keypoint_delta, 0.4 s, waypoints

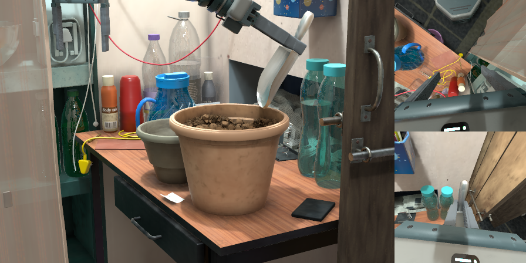R 204 186 1351, 84 54 4, 10 -8 -99, 17. L -321 238 1807, 0 100 0, -95 0 31, 128. Camera 514, 0 26 97, 100 1 0

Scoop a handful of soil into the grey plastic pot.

R489527496508488486505491520 L500500500
